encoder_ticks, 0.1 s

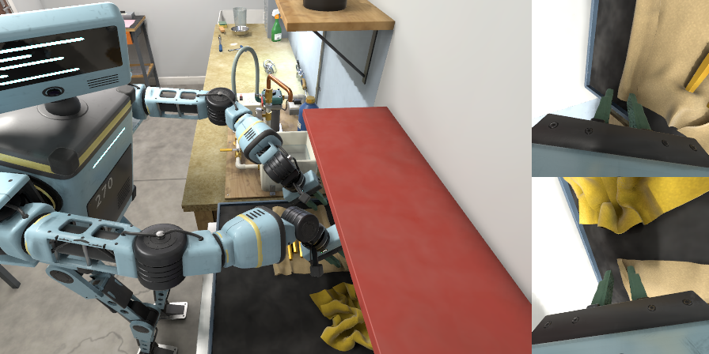R joints 104 11 -103 47 -106 45 -53, 758 -118 26, 62 9 -78, -77 -14 -63, 26. L joints 104 11 -101 64 54 -63 -14, 702 84 27, 63 10 -77, -76 -13 -64, 26. Torso joints 482. Base. Camera 590 -599 746, -6 74 -67, 100 9 0
3228,2172,876,2578,844,2565,1447,26,3231,2173,894,2777,2667,1329,1887,26,482,0,0,2048

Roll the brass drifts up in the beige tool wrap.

3245,2185,881,2607,858,2593,1446,26,3245,2184,909,2794,2697,1311,1865,26,482,0,0,2048
